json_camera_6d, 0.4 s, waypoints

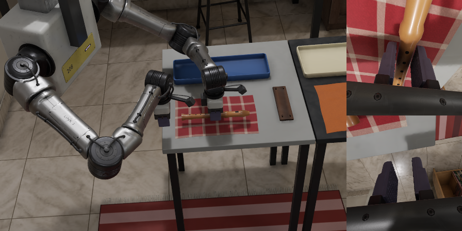R -32 15 1805, 9 71 70, 1 70 -71, 24. L 152 -5 1874, 9 71 70, 0 70 -71, 24. Base. Camera 1359, -8 -71 -70
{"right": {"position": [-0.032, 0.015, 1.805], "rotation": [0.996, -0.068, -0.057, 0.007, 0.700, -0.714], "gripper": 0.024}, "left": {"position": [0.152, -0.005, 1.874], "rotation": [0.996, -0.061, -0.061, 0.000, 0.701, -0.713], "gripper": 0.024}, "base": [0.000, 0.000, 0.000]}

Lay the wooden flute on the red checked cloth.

{"right": {"position": [-0.031, 0.015, 1.806], "rotation": [0.996, -0.055, -0.064, -0.007, 0.702, -0.712], "gripper": 0.023}, "left": {"position": [0.153, -0.005, 1.875], "rotation": [0.996, -0.060, -0.062, -0.002, 0.701, -0.713], "gripper": 0.001}, "base": [0.000, 0.000, 0.000]}
